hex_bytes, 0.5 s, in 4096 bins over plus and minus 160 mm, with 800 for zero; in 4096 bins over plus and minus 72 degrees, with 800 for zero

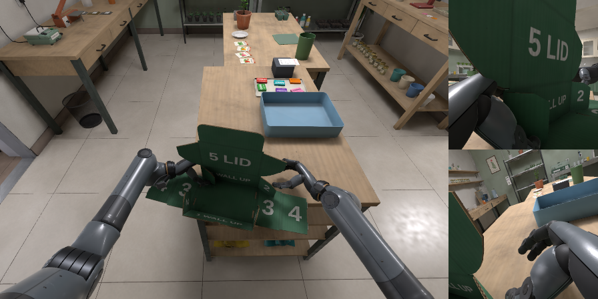R 184 602 414, -83 52 23, 20 -12 97, 56, tips 17 10 123, 27 83 125, 6 83 124, -16 83 121. L -43 627 435, 80 57 -15, -51 55 -66, 54, tips 18 -13 120, 27 -83 125, 6 -83 125, -16 -83 121. Base. Head 0 49. Camera 1438, 0 75 66, 100 0 0

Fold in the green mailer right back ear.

83A6CD84E80182080650A7FE7CA8018038238008008238007FD823800800800800800800800513800800800800800800800800800800800800800800800800800
